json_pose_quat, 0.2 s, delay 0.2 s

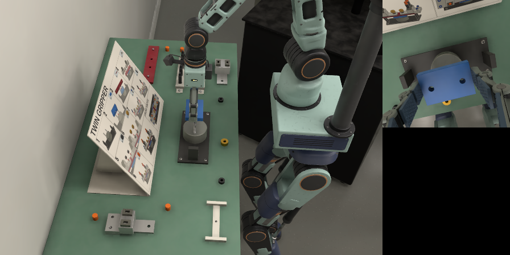R 354 41 146, 1 -1 -100, 3 -100 1, 83. Base. Camera 306 1075 1144, 4 -69 -73, -100 -7 1
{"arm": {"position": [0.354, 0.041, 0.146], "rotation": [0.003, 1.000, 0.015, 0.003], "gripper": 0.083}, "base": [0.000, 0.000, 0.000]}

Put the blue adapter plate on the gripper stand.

{"arm": {"position": [0.351, 0.041, 0.135], "rotation": [0.003, 1.000, 0.002, 0.003], "gripper": 0.074}}
